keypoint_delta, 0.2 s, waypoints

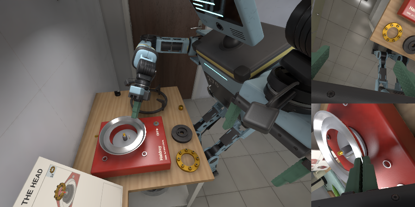R -98 446 422, -25 75 -61, 29 66 69, 2. L 176 242 143, 0 100 0, -33 0 94, 110. Base. Camera 1415, -1 67 75, 100 2 0

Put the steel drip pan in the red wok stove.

R501514499502503502500497496 L500500501 B500500500
